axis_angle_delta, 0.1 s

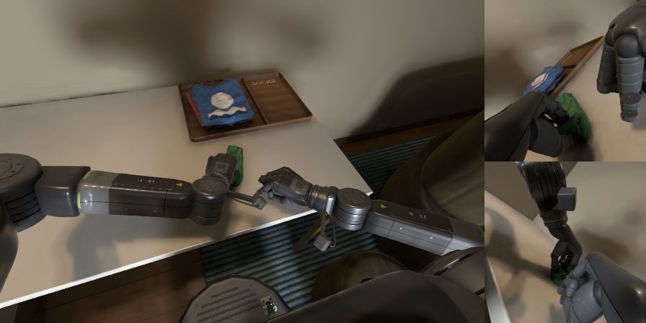R 352 -145 818, 44 41 -79, 58 54 61, 0, tips 21 44 81, 18 48 125, 6 44 74, -10 40 66, -22 39 60. L 433 -76 805, 29 -14 -95, -85 42 -32, 11, tips 15 -34 125, 21 -60 126, 4 -61 126, -13 -59 122, -28 -62 109. Base. Head -17 49. Camera 108 15 1325, 56 -22 -80, -30 -95 5

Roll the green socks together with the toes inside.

right position: 0.0 0.0 -0.1; rotation: 0.59 0.04 -0.81 0.2; thumb: 0.0 0.1 0.1; index: 0.0 0.1 0.0; middle: 0.0 0.0 0.0; ring: 0.0 0.0 0.0; little: 0.0 0.1 0.0
left position: 0.1 -0.1 0.1; rotation: 0.38 0.93 -0.01 1.0; gripper: 0.9; thumb: 0.0 -0.1 0.0; index: 0.0 0.1 -0.1; middle: 0.0 0.2 0.0; ring: 0.0 0.2 0.0; little: 0.0 0.2 0.0
base: 0.0 0.0 0.0
